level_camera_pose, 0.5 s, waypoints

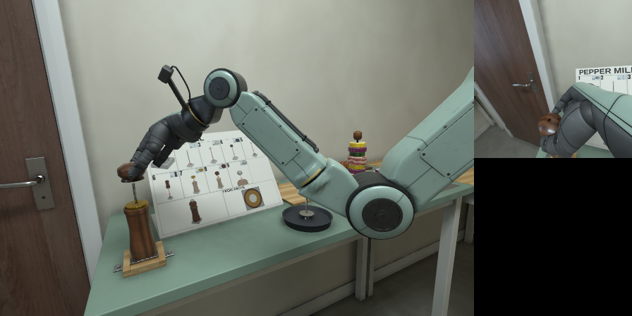R -231 101 486, -63 71 -33, -46 0 89, 30, tips 20 22 148, 19 90 150, 8 54 76, -13 52 68. Base. Camera 325, -1 19 98, 100 6 0
R442525372437571467454500589030t500500500i500500500m500500500r500500500 B500500500

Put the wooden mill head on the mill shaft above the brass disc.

R442528372437571467454500589015t501515497i502484497m500499501
